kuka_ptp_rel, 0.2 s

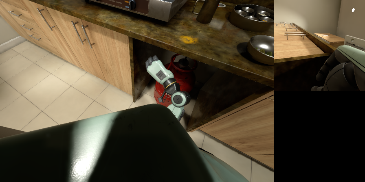R joints -48 4 134 68 -62 -86, 247 496 693, 22 93 -30, -69 37 62, 7, tips 20 38 148, 21 74 149, 8 52 89, -13 48 79. Torso joints 163. Base. Head 76 58. Camera 47 67 1129, 13 51 -85, 97 -24 0

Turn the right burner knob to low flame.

PTP_REL {A1 -8.22, A2 -2.38, A3 3.59, A4 -6.47, A5 9.42, A6 12.94}
GRIP(10.3)
